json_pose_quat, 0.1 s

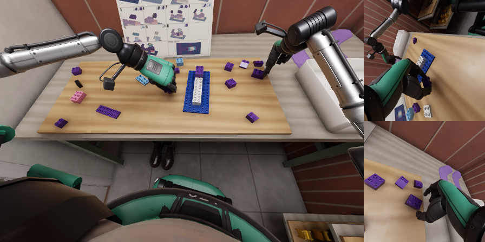R 645 -185 60, 1 0 -100, 98 -22 1, 32, tips 15 14 124, 15 79 125, 6 43 74, -10 40 66, -21 39 60. L 451 168 61, 35 -5 -94, 13 99 0, 16, tips 15 -24 124, 15 -65 125, 7 -45 63, -10 -42 56, -22 -42 51. Base. Camera 141 19 420, 46 16 -87, 25 -97 -4
{"right": {"position": [0.645, -0.185, 0.060], "rotation": [0.004, 0.780, 0.625, 0.002], "gripper": 0.032, "thumb": [0.015, 0.014, 0.124], "index": [0.015, 0.079, 0.125], "middle": [0.006, 0.043, 0.074], "ring": [-0.010, 0.040, 0.066], "little": [-0.021, 0.039, 0.060]}, "left": {"position": [0.451, 0.168, 0.061], "rotation": [0.179, 0.064, 0.982, -0.013], "gripper": 0.016, "thumb": [0.015, -0.024, 0.124], "index": [0.015, -0.065, 0.125], "middle": [0.007, -0.045, 0.063], "ring": [-0.010, -0.042, 0.056], "little": [-0.022, -0.042, 0.051]}, "base": [0.000, 0.000, 0.000]}

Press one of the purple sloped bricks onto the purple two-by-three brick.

{"right": {"thumb": [0.015, 0.015, 0.124], "middle": [0.006, 0.044, 0.074], "ring": [-0.010, 0.040, 0.065]}, "left": {"position": [0.453, 0.166, 0.061], "rotation": [0.090, 0.065, 0.994, -0.006], "gripper": 0.001, "thumb": [0.017, -0.046, 0.118], "index": [0.019, -0.044, 0.118], "ring": [-0.010, -0.042, 0.057]}}
